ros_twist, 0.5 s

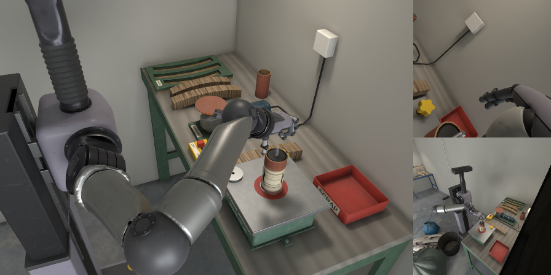R 493 -148 279, 29 10 -95, 90 30 30, 78, tips 13 -6 105, 20 85 105, 5 85 105, -8 33 56. Base. Camera 139 -687 803, 23 73 -64, 95 -31 0

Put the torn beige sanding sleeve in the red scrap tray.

twist: {linear: {x: 0.001, y: 0.000, z: -0.100}, angular: {x: 0.00, y: -0.01, z: 0.02}}
gripper: {position: 0.079}
thumb: {thumb_x: 0.000, thumb_y: 0.000, thumb_z: 0.000}
index: {index_x: 0.000, index_y: 0.000, index_z: 0.000}
middle: {middle_x: 0.000, middle_y: 0.000, middle_z: 0.000}
ring: {ring_x: 0.000, ring_y: 0.000, ring_z: 0.000}
cmd_vel: {linear: {x: 0.000, y: 0.000}, angular: {z: 0.000}}
